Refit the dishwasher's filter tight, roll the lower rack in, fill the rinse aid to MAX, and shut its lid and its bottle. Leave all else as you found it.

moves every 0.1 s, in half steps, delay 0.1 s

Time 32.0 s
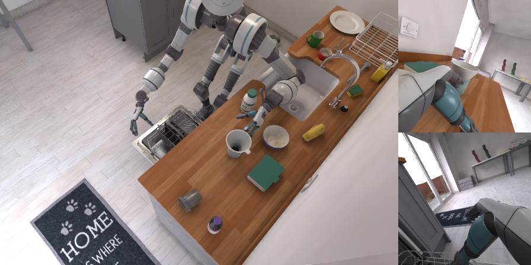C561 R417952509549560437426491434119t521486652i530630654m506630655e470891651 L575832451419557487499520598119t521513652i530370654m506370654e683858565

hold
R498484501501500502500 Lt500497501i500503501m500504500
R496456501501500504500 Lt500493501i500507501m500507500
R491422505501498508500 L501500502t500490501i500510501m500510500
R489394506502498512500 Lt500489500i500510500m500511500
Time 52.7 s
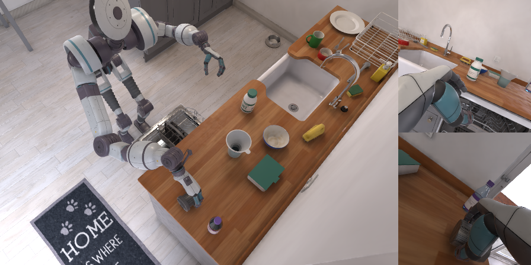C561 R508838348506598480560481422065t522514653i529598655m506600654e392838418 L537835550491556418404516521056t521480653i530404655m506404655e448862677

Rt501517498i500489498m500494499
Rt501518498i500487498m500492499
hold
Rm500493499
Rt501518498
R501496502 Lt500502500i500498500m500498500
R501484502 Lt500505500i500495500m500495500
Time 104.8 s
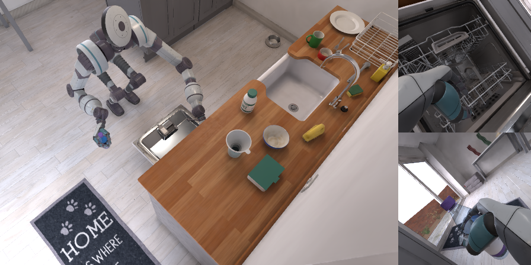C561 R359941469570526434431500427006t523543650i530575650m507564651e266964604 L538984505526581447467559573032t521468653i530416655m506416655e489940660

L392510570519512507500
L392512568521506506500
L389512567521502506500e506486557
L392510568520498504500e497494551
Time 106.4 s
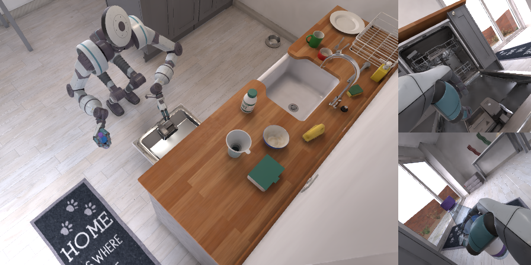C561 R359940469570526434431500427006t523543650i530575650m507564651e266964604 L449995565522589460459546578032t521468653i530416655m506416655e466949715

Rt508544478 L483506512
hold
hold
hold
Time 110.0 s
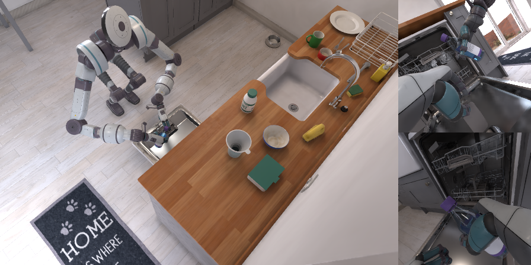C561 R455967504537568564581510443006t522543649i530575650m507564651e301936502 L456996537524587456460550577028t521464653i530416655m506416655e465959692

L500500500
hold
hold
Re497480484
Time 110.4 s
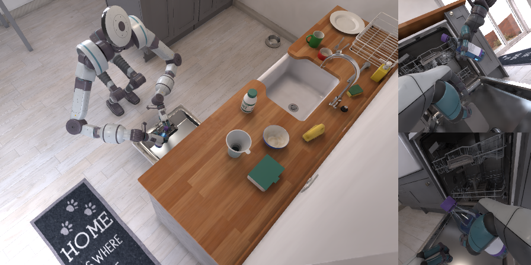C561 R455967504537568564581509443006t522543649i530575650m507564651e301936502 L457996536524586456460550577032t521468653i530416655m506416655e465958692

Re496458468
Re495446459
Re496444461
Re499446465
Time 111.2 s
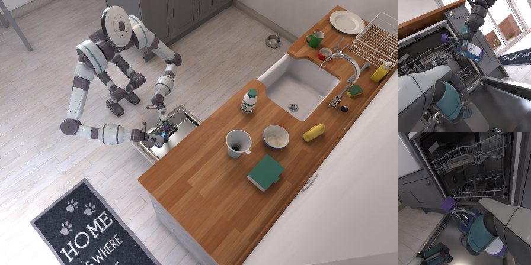C561 R455967504537568563581509443006t522543649i530575650m507564651e300919490 L457996536524586456460550577032t521468653i530416655m506416655e465959692

Re507452475
Re509454476
hold
Re504484492
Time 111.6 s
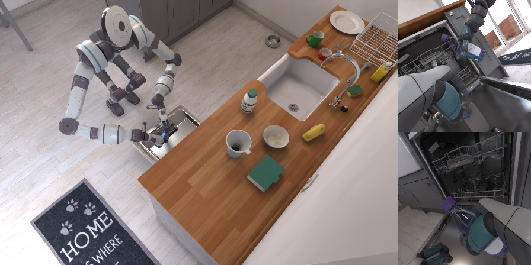C561 R456967504537568563581509443006t522543649i530575650m507564651e301909485 L457996536524586456460550577032t521468653i530416655m506416655e465958692

hold
hold
hold
R500500500 L497486503t500501500i500499500m500499500
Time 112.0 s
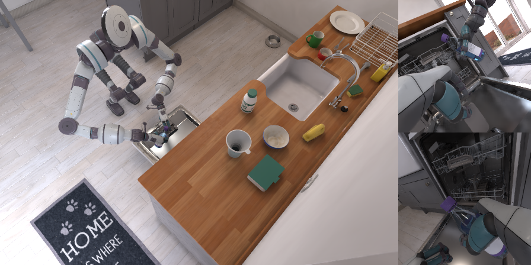C561 R455967503537568563581509443006t522543649i530575650m507564651e301907484 L457996536524586456460550577032t521468653i530416655m506416655e465958692

L494472506t500504500i500495500m500496500
L490458509t500508500i500492500m500492500
L489454512500502500500t500510500i500490500m500490500e518488505
L495460506498516494500t500511500i500489500m500489500e541470510
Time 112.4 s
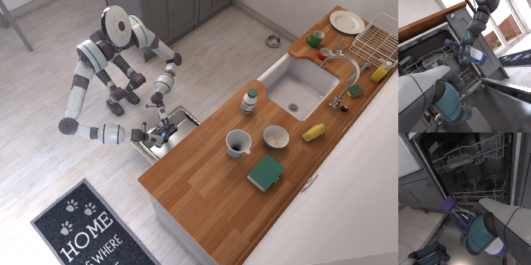C561 R455967504537568564581509443006t522543649i530575650m507564651e301908484 L455988538523586455460550577046t521475653i530408655m506408655e467957693

L505468496498532486500t500511500i500489500m500489500
L515466489496552480500t500510500i500491500m500491500
L517458488495564477500
L520460490495562477500
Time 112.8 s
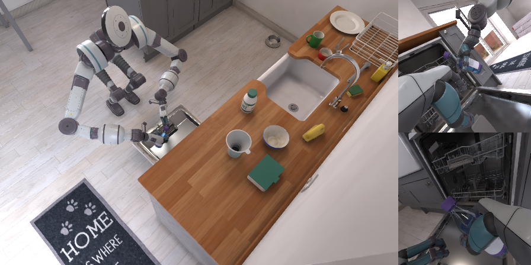C561 R455967504537568563581509443006t522543649i530575650m507564651e301908484 L456982537520583448487555583069t521486653i530397655m506397655e477949695

L516466491496556480500
L513470489496552482500
L513470489497546484500
L512472490498542486500
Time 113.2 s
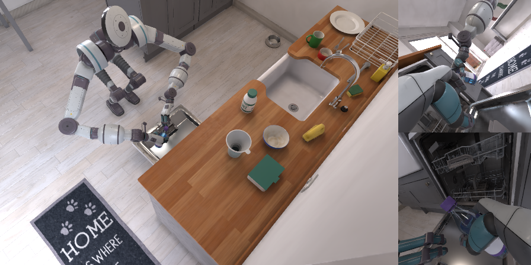C561 R455967504537568564581509443006t522543649i530575650m507564651e301908484 L459975534511578439528557578072t521488653i530396655m506396655e495929694

L512474492498540486500
L512474492498540486500
L512476490500540485500
L513474489499540484500
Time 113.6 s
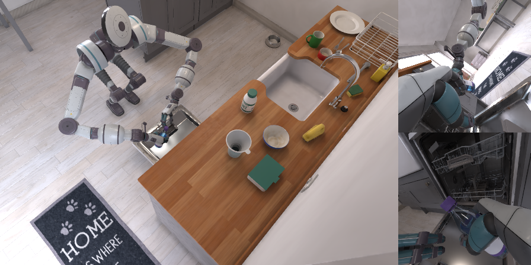C561 R455967504537568564581509443006t522543649i530575650m507564651e301908484 L460969532502576435553554565072t521488653i530396655m506396655e508910687

L511474488499540484500e536412447
L513470488498548482500e528424443
L514462483498560475500e525420427
Rt509543479m500489494 L518454477497568470500e523414413
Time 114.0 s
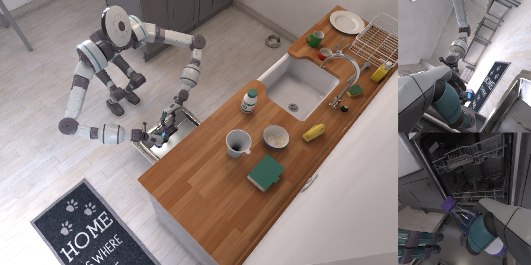C561 R456967504537568564581509443006t522543649i530575650m507564651e301908484 L462962529490574434581545538072t521488653i530396655m506396655e516889673

L516452476496572468500
L516452476496572468500
Ri500482495m501491496 L513452475495572466500
L510450474495570464500
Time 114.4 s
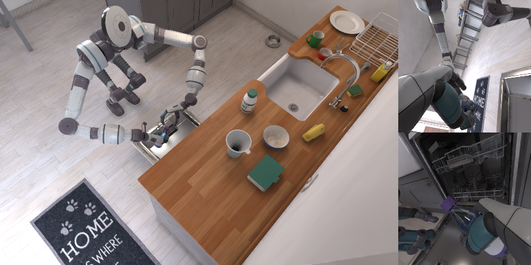C561 R455967504537568564581509443006t522543649i530575650m505563650e301908484 L465954526476574438596528496072t521488653i530396655m506396655e518878659

L508450472495570464500e487430387
L507446468495570464500
L506440465495570464500
L502432461495570464500
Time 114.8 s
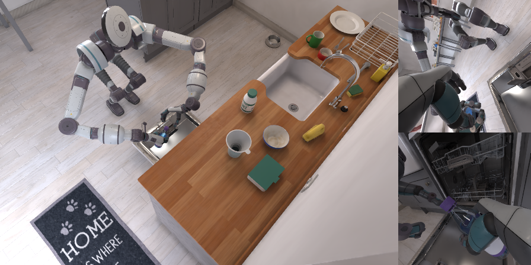C561 R455967504537568564581509443006t522543649i530576651m506564650e301908484 L466943520465578447585503448072t521488653i530396655m506396655e516865638

L499424456495568464500
L496436461497552470500e459430412
L497464478498526482500
L500490494500508494500
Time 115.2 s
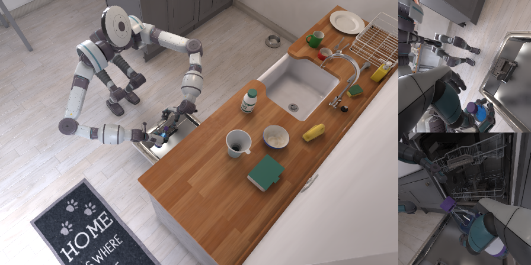C561 R455967503537568564581509443006t522543649i530576651m506564650e301908484 L466930513463583459556485418072t521488653i530396655m506396655e508852618

hold
hold
L498488492501508496500
L496478489499514492500
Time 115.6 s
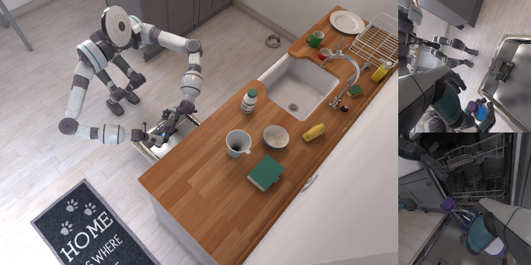C561 R456967504537568564581509443006t522543649i530576651m506564650e301908484 L466930513463584460555484418072t521488653i530396655m506396655e507850617

L497482490
L499494496499504496500
L500500500
hold
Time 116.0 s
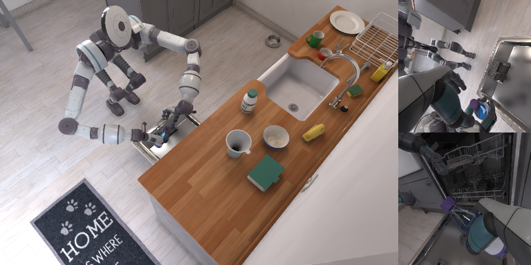C561 R455967504537568563581509443006t522543649i530576651m506564650e301908484 L466927511464585461548482414072t521488653i530396655m506396655e506848613

L500502500t500497500i500502500m500502500
L501516502t500494500i500505500m500505500
L501530504t500494500m500505500
L495538497t500495500i500505500m500505500
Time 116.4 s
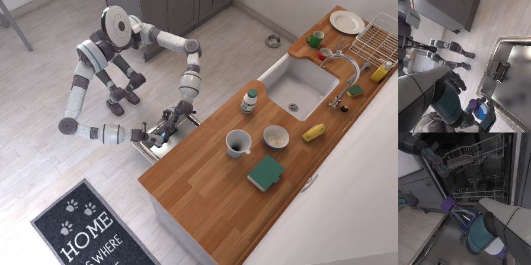C561 R455967504537568563581509443006t522543649i530576651m506564650e301908484 L466930512464585461548482414063t521483653i530400655m506400655e506849613

L488534489t500496500i500505500m500505500
L484534484t500497500i500505500m500505500
L487532485t500497500i500505500m500505500
L490526488t500496500i500506500m500505500
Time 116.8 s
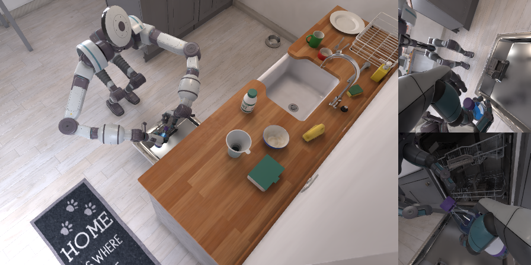C561 R455967504537568563581509443006t522543649i530576651m506564650e301908484 L463937509464585462548482414054t521480653i530405655m506405655e505853611

L491520492t500496500i500506500m500505500
L494512494t500496500i500506500m500506500
L497508497t500496500i500506500m500506500
Lt500496500i500506500m500506500
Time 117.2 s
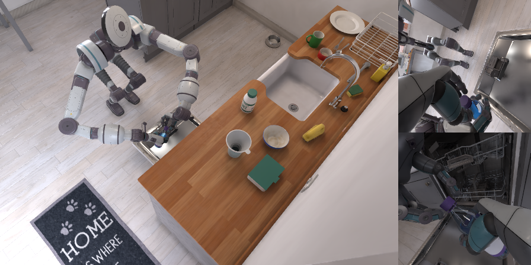C561 R455967504537568563581509443006t522543649i530576651m506564650e301908484 L462941508464585462548482414043t521475653i530413655m506412655e503855608

Lt500495500i500506500m500506500
Lt500495500i500506500m500506500
Lt500495500i500506500m500506500
Lt500495500i500501500m500506500
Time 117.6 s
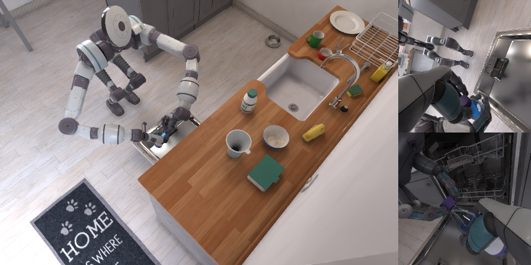C561 R455967504537568564581509443006t522543649i530576651m506564650e301907484 L462941508464585461548482414030t522470654i530420655m506420655e503856608

Lt500495500m500506500
Lt500494500m500506500
Lt500490498i499509498m500504498
Lt502471490i499522493m500510495
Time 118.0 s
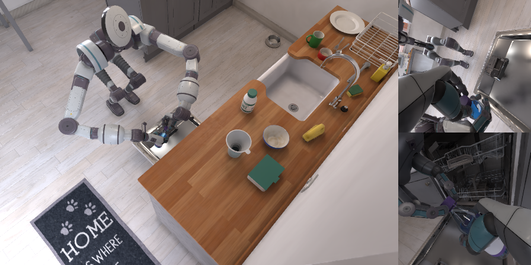C561 R455967503537568564581510443006t522543649i530576651m506564650e301907484 L462941508464585461548482414024t522466654i530420655m506424656e503856608

Lt505454479i499533486m501516491
Lt505459482i499529488m501514493
Lt504465486i499525490m501513494
Lt503466486
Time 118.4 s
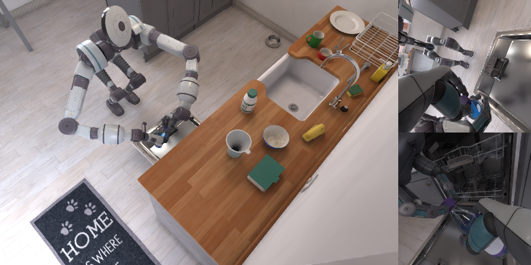C561 R455967504537568564581509443006t522543649i530575651m506564650e301907484 L462941508464585462548482414019t522463653i529422655m505425655e503856608

Lt504461483i500529488m502514493
hold
Lt503466486i500525490m501513494
L498498501501494504500i500525490e501494502
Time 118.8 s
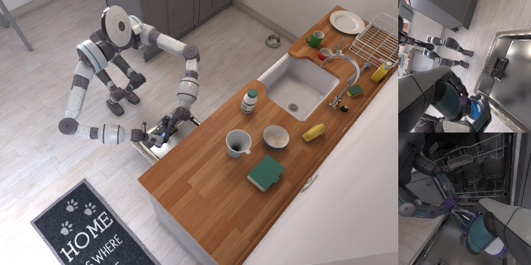C561 R455967503537568564581509443006t522543649i530575651m506564650e301907484 L462941508464585462548482414020t522463653i529422655m506424654e503856608

R500498500496504501500 L497498499504486507500e503504503
R500498500496508499500 L497498499509480510500t504461483i498528488m501515493
R502500499495508497500 L497498499510474512500t505463485i499526489m502514493
R504500499495508497500 L497496499511472513500t507458482i499528488m502516493
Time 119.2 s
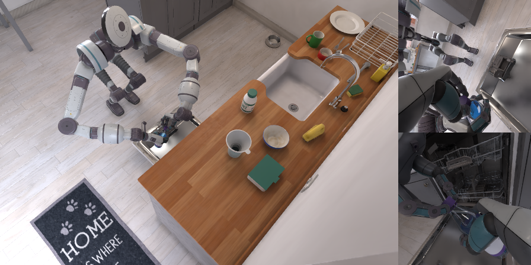C561 R455967503540568561580508440006t522543649i530575651m506564651e300908484 L462941508464585462558489419019t518463652i530424654m505424655e504857609

R503500501493508498500 L497496499511474513500t510454479i499531486m502519491
R503502501496510499500 L496498499511476513500t512452477i499532485m501520490
R503502501496510499500 L497498499508476512500t515452477
R503500501496508499500 L499498498507480508500t516451477i498529486
